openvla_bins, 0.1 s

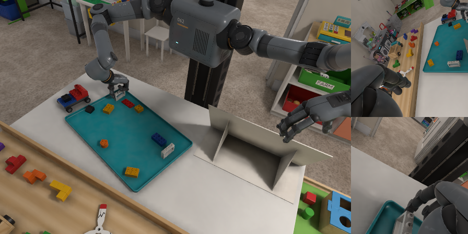R -276 -123 1196, -7 68 73, 73 -47 50, 37, tips 14 9 124, 27 81 125, 6 44 70, -13 40 62. L 334 31 623, -8 68 73, 100 3 8, 96, tips 17 13 122, 29 -106 123, 6 -107 125, -18 -107 121. Base. Camera 1607, 8 -68 -72

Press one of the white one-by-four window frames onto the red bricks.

128 126 126 128 128 128 61 129 127 128 128 128 128 128 128 127 128 128 127 128 128 128 128 128 128 255 128 128 128 128 128 128 128 128 128 128 128 128 128 128 128
